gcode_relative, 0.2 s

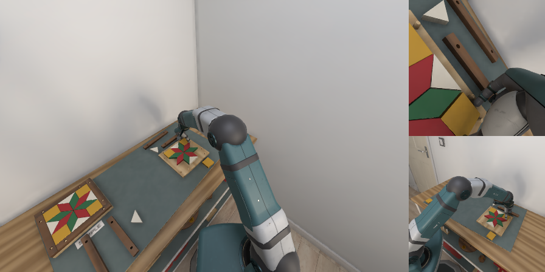R 615 337 47, 7 -28 -96, 58 79 -19, 34, tips 15 12 125, 15 80 125, 7 43 69. Base. Camera 21 178 680, 71 4 -71, 6 -100 0

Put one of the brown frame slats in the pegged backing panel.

G91 G1 X0.0 Y0.0 Z0.0 A0.0 B0.0 C0.0 S36.6
M100 (middle) 0.0 0.0 2.5
